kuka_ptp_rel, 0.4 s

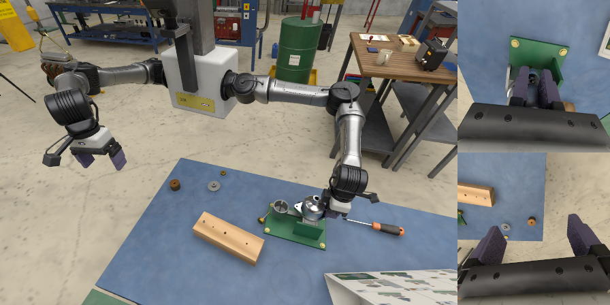R joints 108 6 -90 61 -75 95 42, 604 23 361, 4 7 -100, 26 -96 -5, 94. L joints 54 98 -69 92 -86 75 91, 338 673 127, 0 0 -100, 99 11 0, 18. Torso joints 349. Base. Camera 835 527 787, -65 -31 -69, -41 91 -2

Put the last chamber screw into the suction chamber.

L: PTP_REL {A1 3.28, A2 -0.40, A3 9.01, A4 4.91, A5 -0.54, A6 11.80, A7 -1.24}
L: GRIP(25.9)
